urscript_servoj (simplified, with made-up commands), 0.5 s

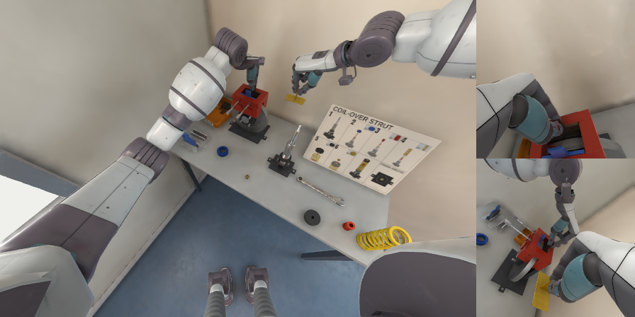R joints -36 116 43 117 78 -27 8, 688 -272 349, 27 -6 -96, 67 73 14, 0, tips 22 48 153, 25 66 156, 9 55 83. L joints 70 10 -43 87 32 -76 26, 827 -119 282, 6 -16 -99, -91 39 -11, 0, tips 21 -49 153, 25 -68 154, 9 -54 81. Torso joints 518. Base. Camera 158 -5 717, 54 -4 -84, -7 -100 0
right: servoj([-0.6209, 2.0267, 0.7459, 2.0395, 1.3534, -0.4713, 0.1447])
right: rq_move(255)
right: set_thumb([0.022, 0.048, 0.153])
right: set_index([0.025, 0.066, 0.156])
right: set_middle([0.009, 0.055, 0.083])
left: servoj([1.2190, 0.1659, -0.7543, 1.5168, 0.5513, -1.3285, 0.4579])
left: rq_move(255)
left: set_thumb([0.021, -0.049, 0.153])
left: set_index([0.025, -0.068, 0.154])
left: set_middle([0.009, -0.054, 0.081])
set_torso([0.518])
set_base([0.000, 0.000, 0.0000])

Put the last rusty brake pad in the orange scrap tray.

right: servoj([-0.6225, 2.0264, 0.7452, 2.0405, 1.3509, -0.4707, 0.1468])
right: set_thumb([0.023, 0.053, 0.152])
right: set_index([0.026, 0.061, 0.154])
right: set_middle([0.009, 0.054, 0.083])
left: servoj([1.2889, 0.1519, -0.7240, 1.5352, 0.5851, -1.4166, 0.4640])
left: set_thumb([0.026, -0.083, 0.137])
left: set_index([0.031, -0.034, 0.137])
left: set_middle([0.009, -0.056, 0.078])
set_base([0.000, 0.000, 0.0002])
